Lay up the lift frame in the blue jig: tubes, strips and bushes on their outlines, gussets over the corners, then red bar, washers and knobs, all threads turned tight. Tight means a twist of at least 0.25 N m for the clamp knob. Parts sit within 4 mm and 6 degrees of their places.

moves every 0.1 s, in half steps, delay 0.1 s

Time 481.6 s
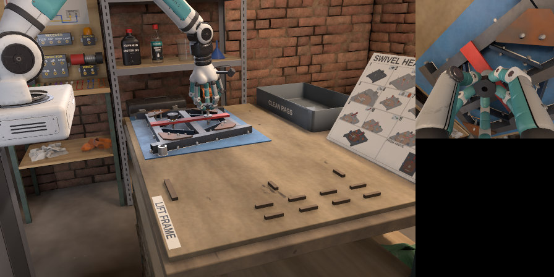C520 R499581555506599513405510470033t500477646i523493646m515520646r486520646l477493646e433457494

R498516498
R498514498
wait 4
Rt500521488i471512481m482472478r517473480l528511482
Rt500507497i489505495m493489495r506490495l510504496
Rt500499500i500500501m500500501r500500501l500500501
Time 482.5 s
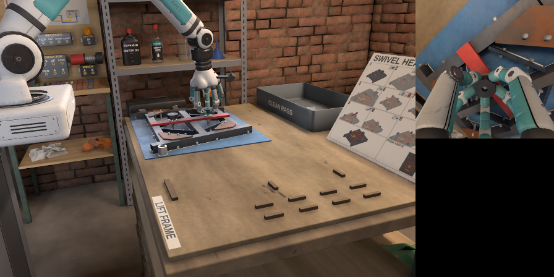C520 R499584555506599513405510470033t500477646i523493646m515521646r486521646l477493646e434458495

Ri501500500m501500500r499500500l499500500
Rt500500499m500500499r500500499
R498500498498498502500t500500499i500500499m500500499r500500499l500500499
R498500500493494503500t500498499i502500499m501502499r499502499l498500499
R498500500491490502500t500495500i504499499m503503499r497503499l496499499
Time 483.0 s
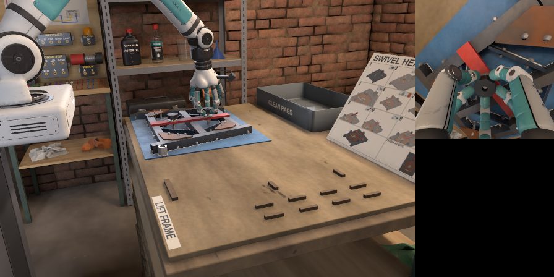C520 R499584555505599511406508468038t500474646i526492646m516523647r485522646l474492646e435459496

R498498500489488504500t500494501i505499500m503504500r497503500l495499500
R498498500489488504500t500496501m502502500
R498500500489488504500i502499501l498499501
R500498498489488504500
R500496498493492503500
